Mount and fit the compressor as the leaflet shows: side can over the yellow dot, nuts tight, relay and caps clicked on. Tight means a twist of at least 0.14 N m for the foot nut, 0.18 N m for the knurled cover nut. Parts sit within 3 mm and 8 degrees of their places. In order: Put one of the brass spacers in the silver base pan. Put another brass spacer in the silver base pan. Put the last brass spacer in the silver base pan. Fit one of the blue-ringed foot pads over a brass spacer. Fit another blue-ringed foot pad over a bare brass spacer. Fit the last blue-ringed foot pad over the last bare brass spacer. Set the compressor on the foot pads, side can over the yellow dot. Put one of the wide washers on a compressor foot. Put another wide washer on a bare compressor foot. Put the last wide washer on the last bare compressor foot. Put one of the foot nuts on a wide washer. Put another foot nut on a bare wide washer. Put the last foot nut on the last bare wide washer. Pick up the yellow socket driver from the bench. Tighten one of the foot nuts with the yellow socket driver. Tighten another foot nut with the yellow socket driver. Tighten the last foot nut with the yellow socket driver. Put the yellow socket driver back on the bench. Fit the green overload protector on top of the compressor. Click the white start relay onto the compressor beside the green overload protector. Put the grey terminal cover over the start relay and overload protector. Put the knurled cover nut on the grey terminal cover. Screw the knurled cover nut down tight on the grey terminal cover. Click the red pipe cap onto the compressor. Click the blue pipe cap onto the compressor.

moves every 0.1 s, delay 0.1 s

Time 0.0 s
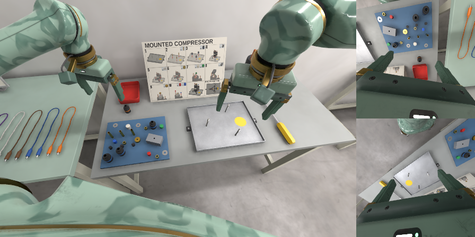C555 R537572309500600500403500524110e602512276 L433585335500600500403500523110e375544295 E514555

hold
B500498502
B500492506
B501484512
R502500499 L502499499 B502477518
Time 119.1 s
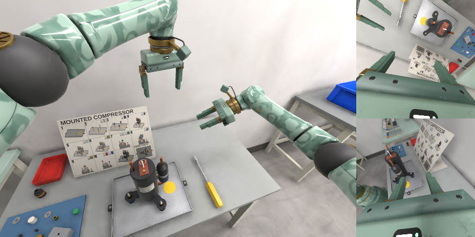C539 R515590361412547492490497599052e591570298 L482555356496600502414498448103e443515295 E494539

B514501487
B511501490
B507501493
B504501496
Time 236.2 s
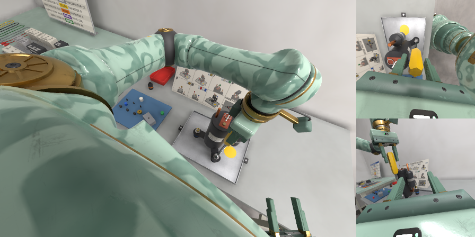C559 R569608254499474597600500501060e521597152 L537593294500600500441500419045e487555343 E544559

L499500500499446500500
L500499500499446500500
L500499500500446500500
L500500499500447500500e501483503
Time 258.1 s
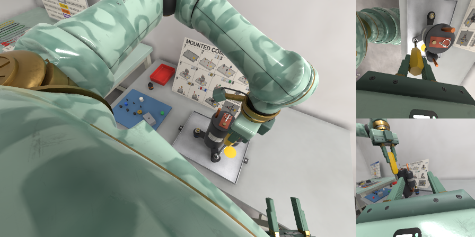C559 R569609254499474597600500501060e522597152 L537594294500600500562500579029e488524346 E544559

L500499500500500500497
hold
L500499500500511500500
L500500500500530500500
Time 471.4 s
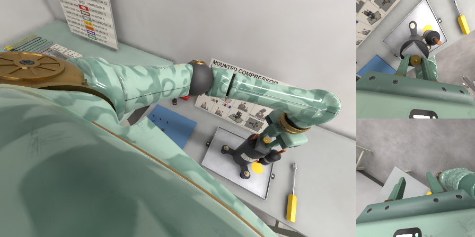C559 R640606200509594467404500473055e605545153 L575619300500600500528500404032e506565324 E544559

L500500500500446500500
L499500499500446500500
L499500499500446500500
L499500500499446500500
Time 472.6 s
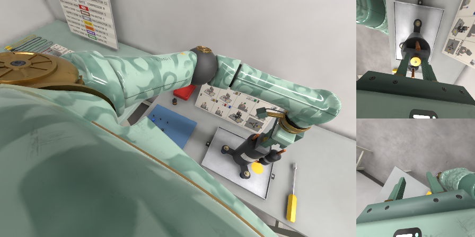C559 R640606200509594467404500473055e605545153 L575619300500600500557500582032e508558327 E544559

L500501500500446499500
L501501499500446500500
L501501500500446500500
L501501500500449499500
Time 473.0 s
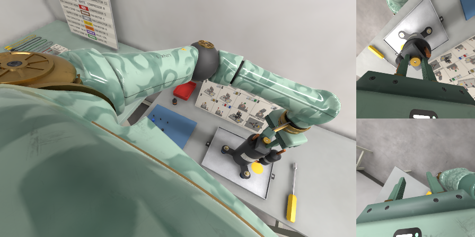C559 R640606200509594467404500473055e605545153 L575619300500600500473500596032e509555327 E544559

L501501501500467499500
hold
L500501501500498500500
hold
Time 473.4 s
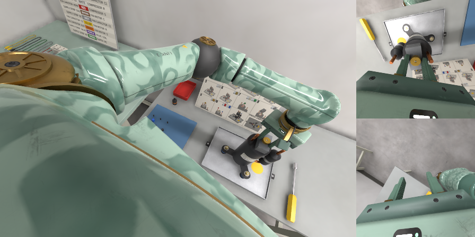C559 R640606200509594467404500473055e605545153 L575619300500600500438500578032e509553328 E544559

L500501500500500500494
hold
L500501500500501500494
hold
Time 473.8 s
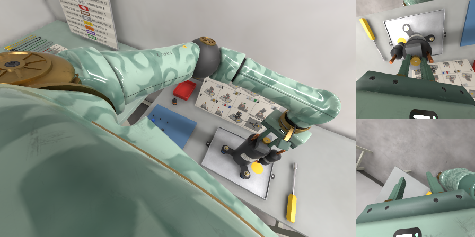C559 R640606200509594467404500473055e605545153 L575619300500600500437500578024e509553328 E544559

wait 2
L500501501500501500494
hold
L499501500500512500500
L499501500500534500500
L500501500501550500500
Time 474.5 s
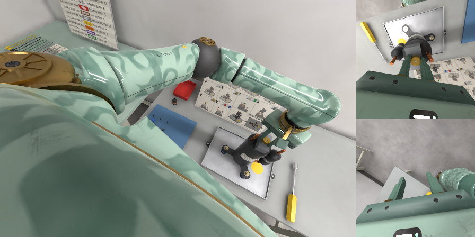C559 R640606200509594467404500473055e605545153 L575619300500600500447500585024e509553328 E544559

L500501500501556500500
L500501500501556500500
L500501500501557500500
L499501500501557500500
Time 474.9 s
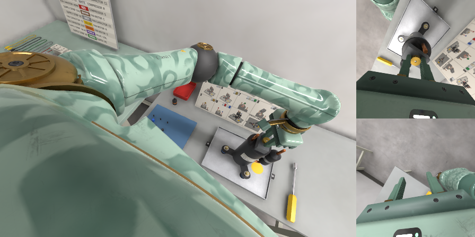C559 R640606200509594467404500473055e605545153 L575619300500600500523500597024e508556327 E544559

L499501500501557500500
L499501500501557500500
L499501500501557500500
L499501500501556500500
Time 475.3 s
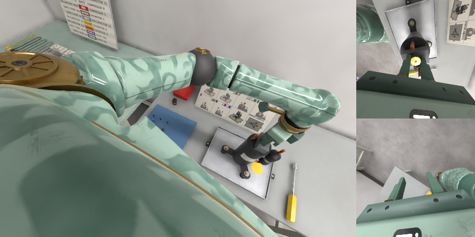C559 R640606200509594467404500473055e605545153 L575619300500600500586500551024e507559327 E544559

L499501500501557500500
L499500500501557500500
L499500500501557500500
L499500501501546500500
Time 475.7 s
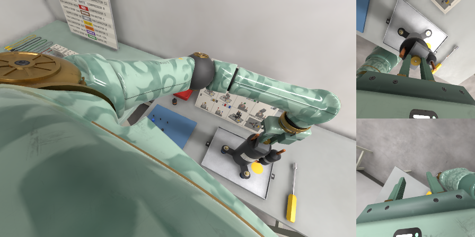C559 R640606200509594467404500473055e605545153 L575619300500600500597500474024e507561326 E544559

L499500501500524500500
L500500501500507500500
hold
hold
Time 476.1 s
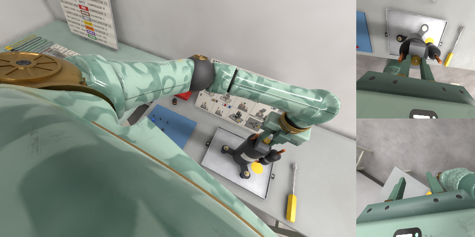C559 R640606200509594467404500473055e605545153 L575619300500600500584500446024e507562325 E544559

L500500501500501500510
L500500501500501500508
hold
hold
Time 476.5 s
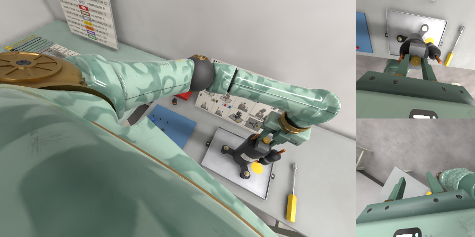C559 R640606200509594467404500473055e605545153 L575619300500600500584500446032e507562325 E544559

L499494500
L499482499
L498471500
L496465500501500500500
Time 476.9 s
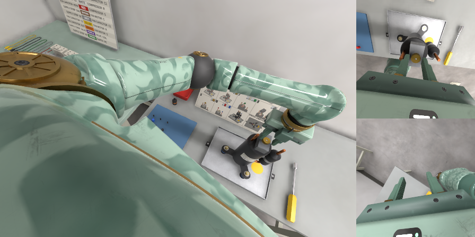C559 R640606200509594467404500473055e605545153 L575616300500600500584500445032e507561326 E544559

L485471503502498499497e492486515
L468483507504497497500
L456500511505496497500
L453516513506496497500
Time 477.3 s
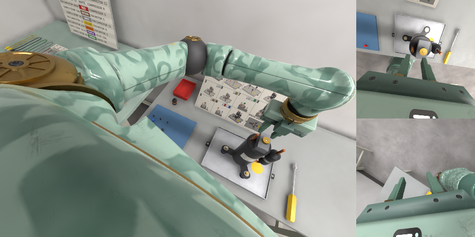C559 R640606200509594467404500473055e605545153 L568605301503600503585499447029e502555333 E544559

L454526513506496498500
L456530512506496498500
L457532511506496497500
L457533511506496497500e460523508
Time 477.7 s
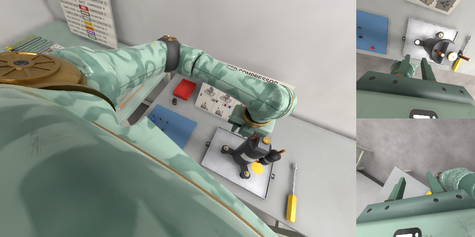C559 R640606200509594467404500473055e605545153 L547615307508599514588500453029e487560342 E544559

L458533510506496497500e460523504
L458534509506495498500
L460534509506495498500
L460535509506496497500
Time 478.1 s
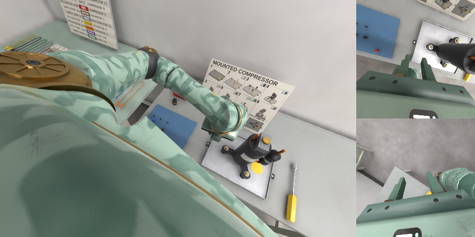C559 R640606200509594467404500473055e605545153 L530630311511597523591500459029e470569344 E544559

L459534509507496497500
L458533509507496497500
L458532510507496498500
L457530511507495498500
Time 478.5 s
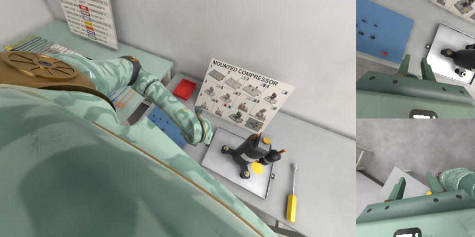C559 R640606200509594467404500473055e605545153 L513644315513594533593499464029e454575343 E544559

L456529512507495497500
L456528512507496497500
L456528512507496498500
L457528512507495498500
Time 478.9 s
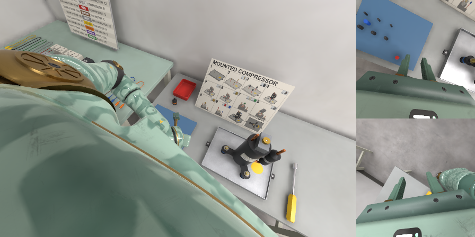C559 R640606200509594467404500473055e605545153 L494656320514589543595500470029e439577340 E544559

L464528509506496498500
L475526504505498499500
L487519501503499499500
hold
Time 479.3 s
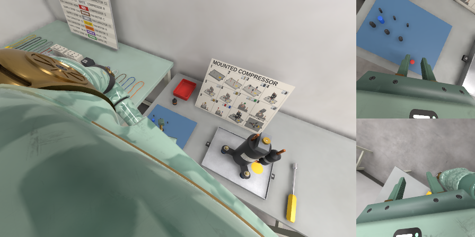C559 R640606200509594467404500473055e605545153 L481668323513585551597500475029e431579337 E544559

L499502500
hold
hold
L501510499500500501495e508505499
L501522498e513511496
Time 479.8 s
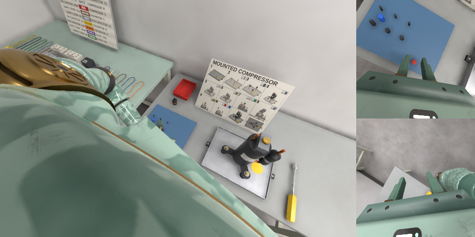C559 R640606200509594467404500473055e605545153 L481669323514585551597500475029e431580336 E544559

L501527498e513513493
L500525499e510512493
L500518500e507508494
L500511500e505505496
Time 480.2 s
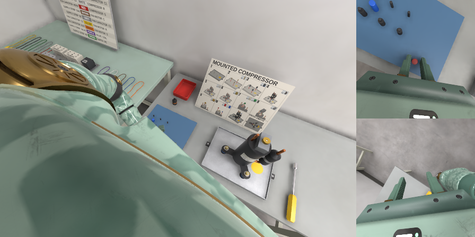C559 R640606200509594467404500473055e605545153 L481680323513585551597500475024e436584334 E544559

hold
L500504500500500500476
hold
hold
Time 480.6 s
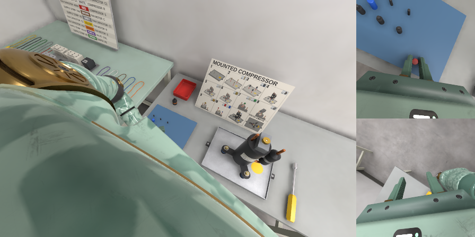C559 R640607200509594467404500473055e605545153 L481681323513584552597501475013e437586333 E544559

L500500501500500500500
hold
hold
hold
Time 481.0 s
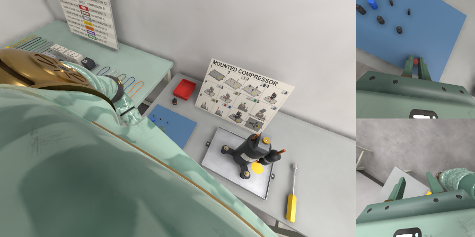C559 R640606200509594467404500473055e605545153 L481681323513584552597501475014e436586333 E544559

hold
L509487498500503500500
L519474496500507500500
L530465494500512500500
L539463493500515500500
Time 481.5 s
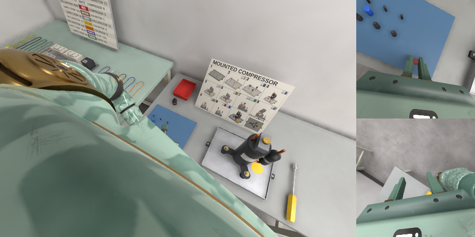C559 R640606200509594467404500473055e605545153 L486674322516585551595501469014e437584334 E544559

L544462492500517500500
L546463491500518500500e522489512
L546465490500518500500e526488512
L547466489500518499500e527488511
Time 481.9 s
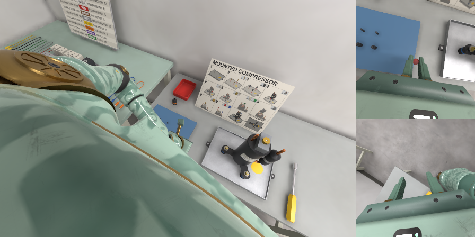C559 R640606200509594467404500473055e605545153 L504659318528585545584501446014e443580339 E544559

L547467489500519499500e528488510
L547467489500519500500e530485510
L547466489500519500500e532483510
L545465489500518500500
